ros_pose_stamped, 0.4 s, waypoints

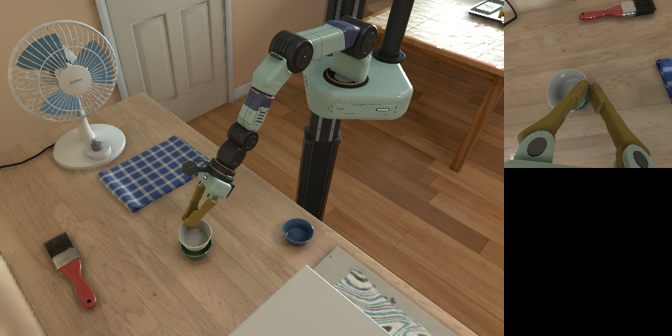R 400 -377 79, 47 -52 -71, -87 -42 -26, 2. Camera 940 -230 747, -73 -1 -68, -2 100 1
pose: {position: {x: 0.3995, y: -0.3767, z: 0.0788}, orientation: {x: 0.757, y: -0.532, z: 0.370, w: 0.086}}
gripper: {position: 0.0022}

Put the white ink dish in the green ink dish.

pose: {position: {x: 0.3950, y: -0.3743, z: 0.0519}, orientation: {x: 0.711, y: -0.577, z: 0.398, w: 0.059}}
gripper: {position: 0.0000}
